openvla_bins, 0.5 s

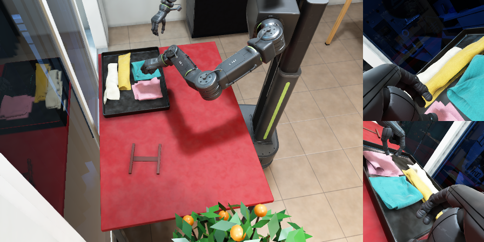R -123 -495 1657, -3 79 62, -70 43 -58, 30, tips 12 18 104, 20 61 105, 5 61 105, -9 34 56, -18 33 50. L -169 -249 1507, -27 50 82, 96 17 22, 16, tips 13 -25 104, 20 -54 105, 5 -54 105, -9 -34 55, -19 -34 49. Base. Camera 1161, 1 -59 -81

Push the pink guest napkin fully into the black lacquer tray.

128 128 128 128 128 128 93 128 128 128 128 128 128 128 128 128 128 128 128 128 128 128 111 130 130 132 121 99 99 128 134 128 128 123 128 128 123 128 128 128 128 128 128 128 128 128 128
